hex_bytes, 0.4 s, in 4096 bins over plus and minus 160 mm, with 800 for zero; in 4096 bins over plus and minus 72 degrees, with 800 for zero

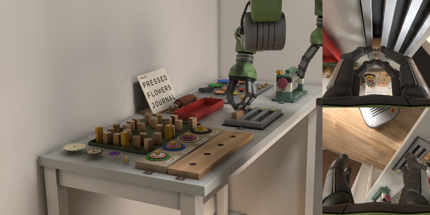R 516 321 1711, 0 100 0, -100 0 5, 126, tips 18 -74 147, 18 74 147, -18 74 147, -18 -74 147. L 252 441 1791, -17 94 -29, 87 0 -50, 15, tips 18 15 147, 18 -16 146, -18 -6 145, -18 6 145. Base. Camera 497, -1 24 97, 100 3 0

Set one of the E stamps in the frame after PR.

8008008008008008000008008008008008008008008008008008008007F4802830800800800FF0800800800800800800800800800800800800800800800
